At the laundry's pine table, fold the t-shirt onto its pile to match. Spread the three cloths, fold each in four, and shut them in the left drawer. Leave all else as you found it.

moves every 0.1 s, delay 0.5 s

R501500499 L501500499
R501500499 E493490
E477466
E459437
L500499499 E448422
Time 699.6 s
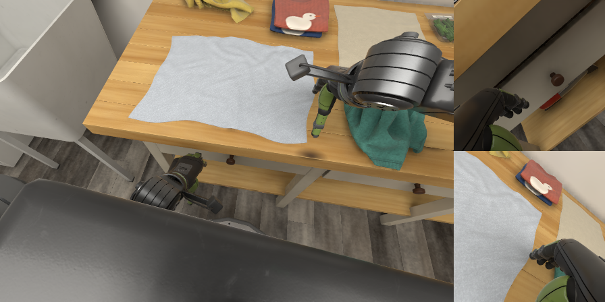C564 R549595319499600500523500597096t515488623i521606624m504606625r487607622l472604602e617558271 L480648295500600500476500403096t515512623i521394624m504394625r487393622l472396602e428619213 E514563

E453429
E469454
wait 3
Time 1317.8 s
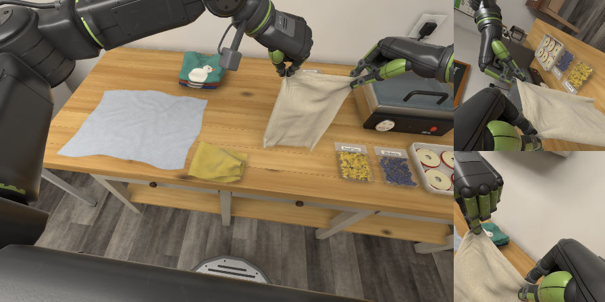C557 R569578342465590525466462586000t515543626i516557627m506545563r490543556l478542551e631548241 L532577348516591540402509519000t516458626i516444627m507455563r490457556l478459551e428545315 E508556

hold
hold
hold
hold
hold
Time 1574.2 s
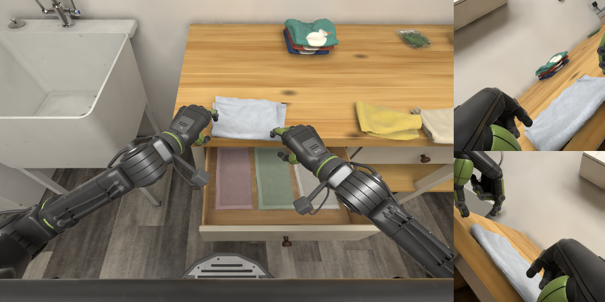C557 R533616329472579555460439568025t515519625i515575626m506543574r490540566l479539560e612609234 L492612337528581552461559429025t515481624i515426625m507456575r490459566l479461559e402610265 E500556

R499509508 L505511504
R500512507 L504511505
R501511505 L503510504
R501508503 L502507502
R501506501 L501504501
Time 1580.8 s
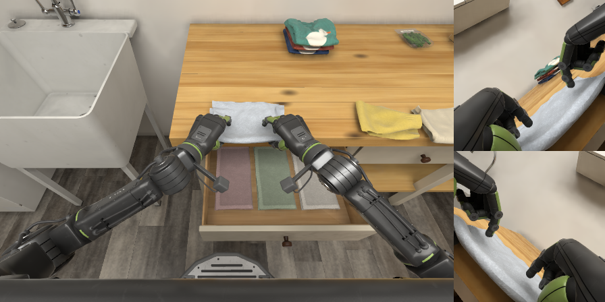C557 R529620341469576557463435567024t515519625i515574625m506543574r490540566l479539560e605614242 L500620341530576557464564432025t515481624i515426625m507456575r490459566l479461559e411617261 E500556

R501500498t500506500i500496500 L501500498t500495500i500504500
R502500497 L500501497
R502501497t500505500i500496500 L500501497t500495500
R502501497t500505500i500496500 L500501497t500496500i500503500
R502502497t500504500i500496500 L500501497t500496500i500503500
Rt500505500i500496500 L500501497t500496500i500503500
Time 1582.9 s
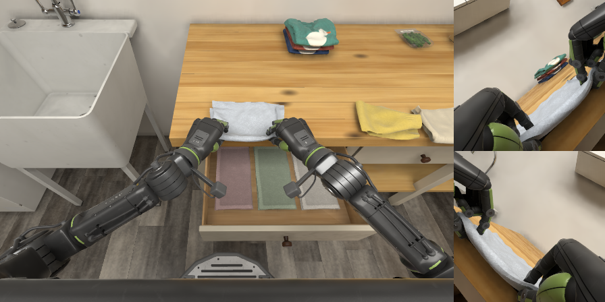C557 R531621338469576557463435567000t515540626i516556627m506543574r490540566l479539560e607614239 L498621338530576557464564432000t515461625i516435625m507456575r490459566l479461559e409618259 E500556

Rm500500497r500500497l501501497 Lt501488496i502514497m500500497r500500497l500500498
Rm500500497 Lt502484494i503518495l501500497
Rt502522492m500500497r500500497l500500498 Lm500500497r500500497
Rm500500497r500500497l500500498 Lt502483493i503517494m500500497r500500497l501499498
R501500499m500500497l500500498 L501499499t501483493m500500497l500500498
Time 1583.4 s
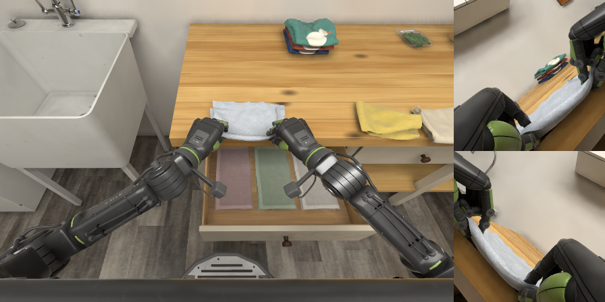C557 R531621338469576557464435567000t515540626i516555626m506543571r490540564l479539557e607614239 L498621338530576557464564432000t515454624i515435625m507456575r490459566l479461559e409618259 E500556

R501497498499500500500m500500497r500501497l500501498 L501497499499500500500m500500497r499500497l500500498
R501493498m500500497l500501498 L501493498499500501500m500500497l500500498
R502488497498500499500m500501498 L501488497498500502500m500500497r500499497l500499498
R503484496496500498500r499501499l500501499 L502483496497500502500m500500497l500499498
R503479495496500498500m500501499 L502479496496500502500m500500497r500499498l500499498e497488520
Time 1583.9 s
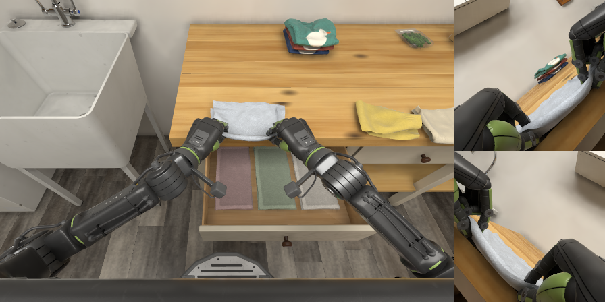C557 R531621338469576557464435567000t515540626i516555627m506543567r491540559l479540554e607614239 L498621338530576557464564432000t516453624i516437625m507456570r491459562l479460556e409618259 E500556

R502478494495500498500r499502499 L503478495495500502500m500500497r500499498e499487522
R503478494495500497500 L503478493494500503500m500499498l500499499
R503477493495500497500e506486525 L504477492494500503500r499499499
R503476492493500496500e505485528 L504475492493500504500
R503475491491500496500e501485532 L504474491491500505500
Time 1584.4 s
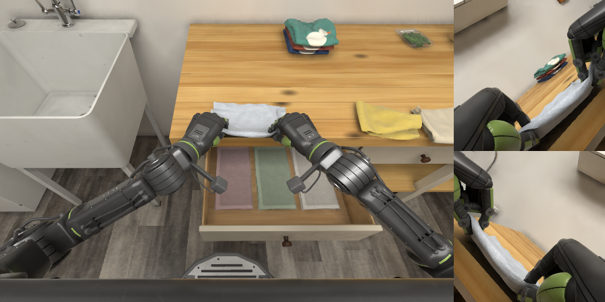C557 R531615337471579553462439570000t515540626i517555627m506544563r490541557l478541551e609611242 L499615337528579554463561430000t516452624i516437625m507456566r490459558l478459552e409616263 E500556

R503475490491500495500 L504475490491500505500
R503476488491500495500 L505476489491500505500
R503480487490500495500 L505480488490500505500
R504485486490500495500 L505485486490500505500
R504493484490500495500 L505493484490500506500
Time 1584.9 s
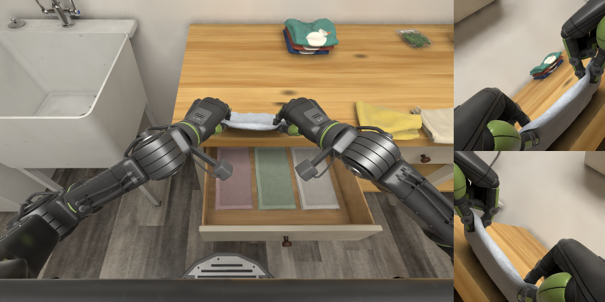C557 R532603334476586544459450576000t515540626i517555627m506545563r490543556l478542551e614604252 L499603333523587544460550423000t516453624i516437625m507455563r490457556l478458551e412610275 E500556

R505501482490500495500 L506500481490500506500
R505506480490500494500 L506506480490500505500
R505509480491500494500 L506509480490500505500
R504512483492500496500 L505512484492500504500
R504514489494500498500 L504513488495500503500
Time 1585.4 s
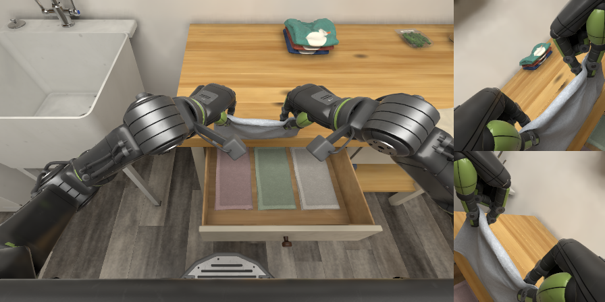C557 R534593327484595528455468583000t515541626i517555627m506545563r490543556l478542551e614596266 L501593327515595528456532416000t516453624i516438625m507455563r489457556l478458551e421602289 E500556

R504517492496500498500 L504517490496500502500
R504519494497500498500 L504519492497500502500
R503522493497500499500 L503521493497500502500
R503523493498500499500 L503523494i502517494
R503524493498500498500 L503524494498500501500
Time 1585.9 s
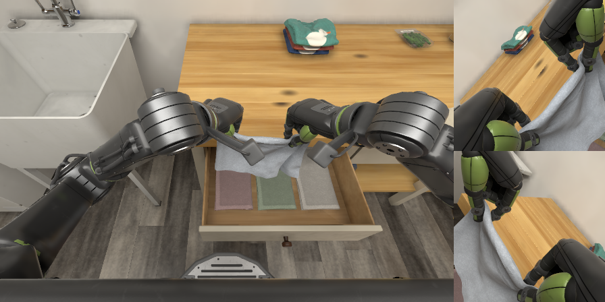C557 R535598317493599512453486587000t515541626i517555627m506545563r490543556l478542551e614593269 L503598317507599512454514412000t516453624i516438625m507455563r489457556l478458551e429601293 E500556

R503524493498500498500 L502524494497500502500
R503524494498500499500 L502524494497500502500
R503524494498500499500 L503524495498500501500
R503523494 L502523494499500501500e489506490
R503522494499500499500 L502522494499500501500e489505490
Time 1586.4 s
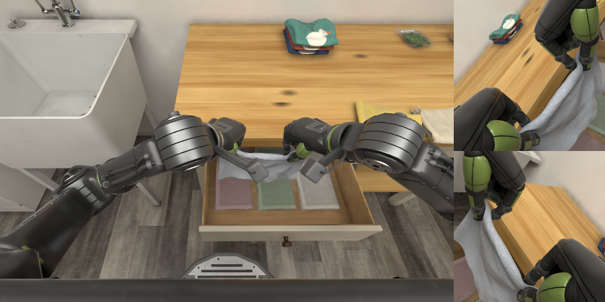C557 R536609314496600507453492588000t515541626i517555627m506545563r490543556l478542551e616596263 L504609313504600507454508412000t515453624i515438625m507455563r489457556l478458551e429606289 E500556

R503522494 L502521494499500501500
R503522495499500500500 L502521494
R503522494 L501522495
R503522494499500499500 L501522495499500500500
R502522495 L501522495499500501500
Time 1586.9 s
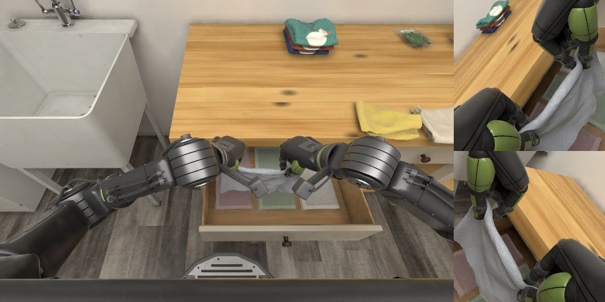C557 R537623311498600503452497588000t515541625i517555627m506545563r490543556l478542551e617599255 L505623310502600503453503412000t515453624i515438625m507455563r489457556l478458551e426611282 E500556

R502522495 L501522495
R502520496499501500500 L501519495
R502516496 L501516496499500500500
R502511497 L500512498
R502508498 L500508498
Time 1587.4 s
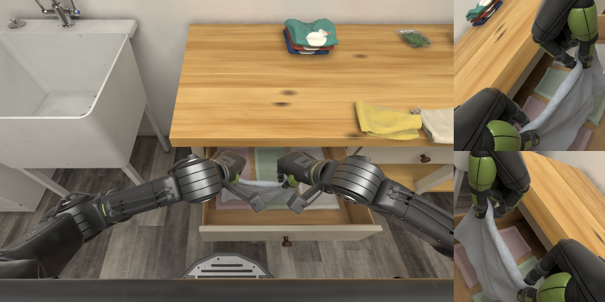C557 R538634308499600501452498588000t515541625i517555627m506545563r490543556l478542551e618600250 L505634308501600501453501412000t515453624i515438625m507455563r489457556l478458551e423615277 E500556

R502504499
hold
hold
hold
hold
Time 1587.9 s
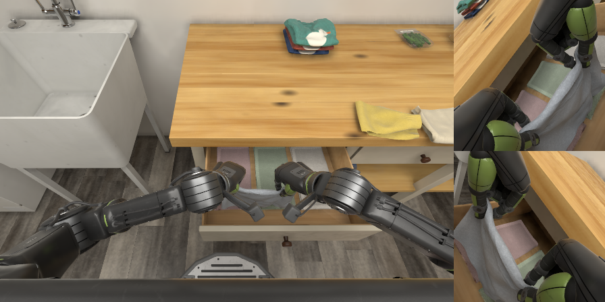C557 R538642307499600500453499588000t515541625i517555627m506545563r490543556l478542551e617602246 L506642306501600500453500412000t515453624i515438625m507455563r489457556l478458551e422617272 E500556

hold
hold
hold
hold
R501501501500500499500 L500501501
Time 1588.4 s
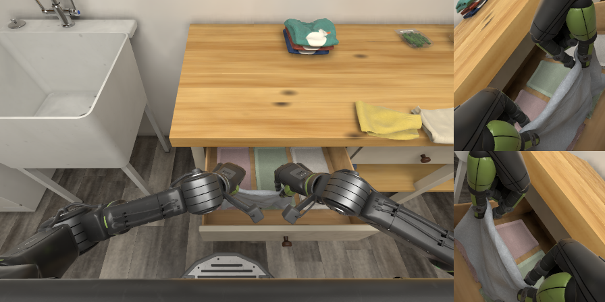C557 R538643306499600500453499588000t515541625i517555627m506545563r490543556l478542551e617602245 L506643306501600500453500412000t515453624i515438625m507455563r489457556l478458551e422617271 E500556

R501504502 L501504502500500501500
R502507503499500499500 L501507503499500501500
R502510504498500499500 L501509505498500501500
R501511506498500499500 L500511506498499502500e497497504
R501512507498500499500 L500511507498499502500
R502513508498500499500 L500512508498500501500
R502512508 L501512509
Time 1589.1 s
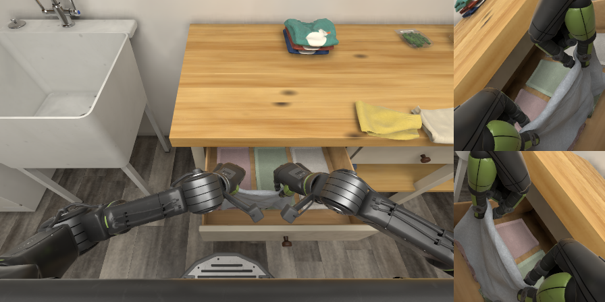C557 R538644307500600500453500588000t515541625i517555627m506545563r490543556l478542551e617603246 L506645307500600500453500412000t515453624i515438625m507455563r489457556l478458551e422617271 E500556

R501512509 L500512510
R501512510 L500511510
R501511510500500500500 L499511510
R502511511 L500511511
R502511511 L500510511
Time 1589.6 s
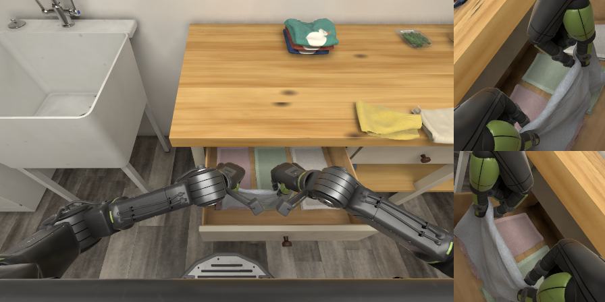C557 R538651311502600496453505588000t515541625i517555627m506545563r490543556l478542551e614605247 L506651310498600495453495412000t515453624i515438625m507455563r489457556l478458551e422617272 E500556

R501510511 L500510511
R501510511501500500500 L499510512
R502510511 L499510512501499500500
R502510511502500501500 L500510512502499499500
R502510511 L500510511502500499500
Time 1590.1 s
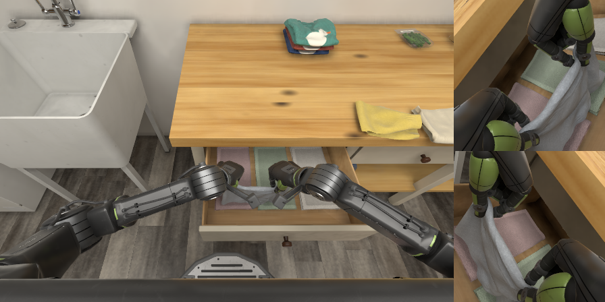C557 R538658317502600495453505588000t515541625i517555627m506545563r490543556l478542551e611608250 L506658316498600495453495412000t515453624i515438625m507455563r489457556l478458551e422617272 E500556

R502510511 L500509511502500500500
R502509512502500501500 L500509512502500500500
R502509512 L500509513
R502509512 L500509512502500499500
R501509512502500500500 L499509512
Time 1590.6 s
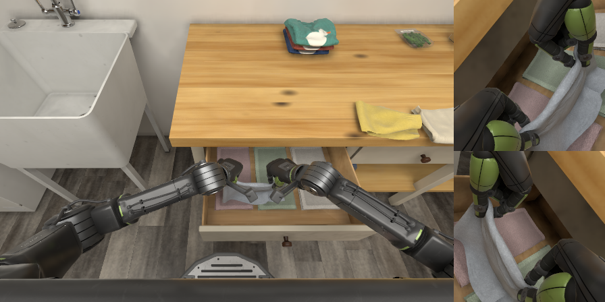C557 R538663322501600497452503588000t515541625i517555627m506545563r490543556l478542551e608610251 L506663322499600497453496412000t515453624i515438625m507455563r489457556l478458551e423617273 E500556

R501509512502500501500 L499509512502499499500
R502510511502501501500 L500509512502499499500
R502510511503501501500 L500510511503500499500
R502509511503500501500 L499509511503500499500
R502509512503500502500 L499509511503500499500e501497504
